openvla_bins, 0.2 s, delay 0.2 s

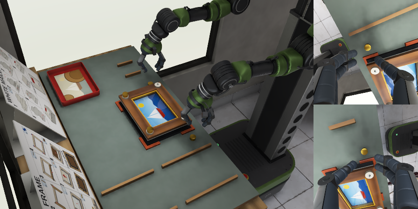R -24 -162 1429, -1 69 72, 94 -24 24, 38, tips 0 -28 146, 12 27 147, -12 27 147. L 150 64 1216, 0 71 71, -100 3 -3, 38, tips 0 28 145, 12 -27 146, -12 -27 146. Base. Camera 1886, 5 -70 -71

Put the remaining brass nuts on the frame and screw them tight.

126 144 144 128 128 128 76 128 128 128 128 128 128 128 128 128 126 143 144 128 129 129 75 128 128 128 128 128 128 128 128 128 128 128 128
